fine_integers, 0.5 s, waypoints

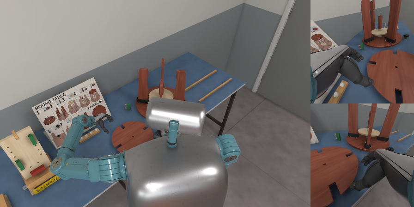R 453 -18 53, 26 51 -82, 88 -48 -2, 75, tips 15 2 124, 21 92 125, 4 92 125. L 564 255 110, -11 -50 -86, -95 31 -6, 75, tips 15 -1 125, 21 -91 126, 4 -92 126. Base. Camera -405 181 1216, 70 -16 -70, -21 -98 2
45293,-1811,5290,-23461,-13821,-7165,7517,1510,175,12429,2083,9189,12512,402,9194,12507,56377,25477,11037,15588,-22001,5023,7512,1520,-137,12462,2126,-9120,12585,395,-9178,12556,0,0,0

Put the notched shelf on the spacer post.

45290,-1824,5045,-23406,-13840,-7182,7474,1524,173,12427,2086,9194,12509,400,9113,12552,57834,25392,4998,14768,-21280,4323,7501,1524,-146,12464,2123,-9137,12583,401,-9142,12557,9,-20,-1
